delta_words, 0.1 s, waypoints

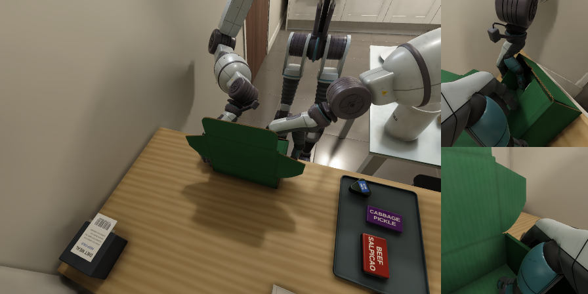R -84 639 435, 0 80 -60, -94 -20 -27, 44, tips 34 30 152, 29 93 155, 6 94 154. L 100 565 374, -24 89 -39, 92 8 -38, 61, tips 22 -18 153, 30 -100 155, 6 -98 154. Base. Camera 1500, -10 79 60, 99 13 0

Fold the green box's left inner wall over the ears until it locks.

R left 1 down 17 near 1 tipaway 1 cw 1 tipleft 1 open 7t487494502i500498500m499499501 L left 4 down 11 near 7 tipnear 3 close 1t500500500i499500500m499499500 B500501500
